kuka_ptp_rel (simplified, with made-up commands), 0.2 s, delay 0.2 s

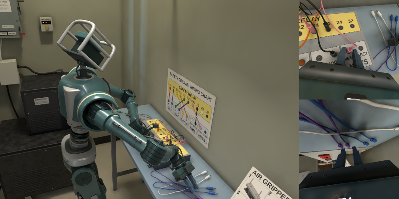R joints 68 61 -106 102 26 -84 -52, 449 -456 893, 31 -67 -67, 91 42 0, 21. L joints 64 -2 -103 96 21 -77 86, 402 -151 921, 61 -27 -75, -42 -91 -1, 22. Torso joints 490. Base. Camera -130 -1184 1774, 37 83 -42, 92 -39 3

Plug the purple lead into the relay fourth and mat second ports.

R: PTP_REL {A1 -1.06, A2 -0.58, A3 -0.10, A4 -2.89, A5 -0.42, A6 2.40, A7 -0.09}
